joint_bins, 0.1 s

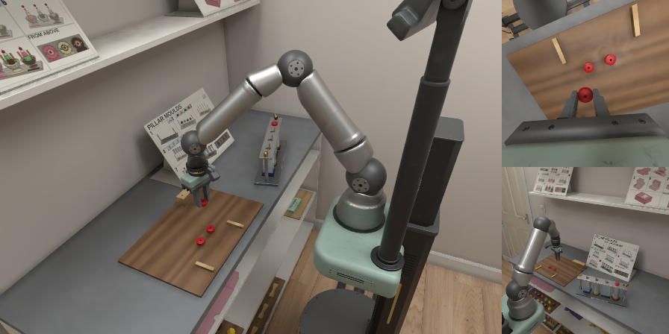R joints 6 33 34 102 -23 52 53, 524 178 944, 1 1 -100, 26 97 1, 28. Torso joints 508. Camera -29 874 1671, 38 -73 -57, -90 -43 -5

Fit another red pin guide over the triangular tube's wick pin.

139 122 129 133 131 128 117 0 128
